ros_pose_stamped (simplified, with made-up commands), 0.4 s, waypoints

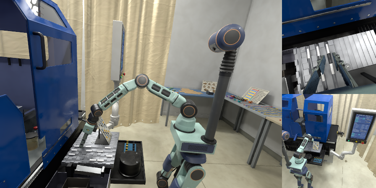R 732 28 885, 35 -5 -93, 6 -100 8, 30. Base. Camera 375 886 1514, -2 -96 -26, -100 0 9
pose: {position: {x: 0.7323, y: 0.0278, z: 0.8853}, orientation: {x: 0.983, y: 0.037, z: 0.179, w: 0.032}}
gripper: {position: 0.0302}
base: {forward: 0.0000, left: 0.0000, turn_left: 0.000}

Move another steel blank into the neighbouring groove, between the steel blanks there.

pose: {position: {x: 0.6944, y: 0.0243, z: 0.8738}, orientation: {x: 0.983, y: 0.037, z: 0.175, w: 0.032}}
base: {forward: -0.0001, left: -0.0002, turn_left: 0.000}
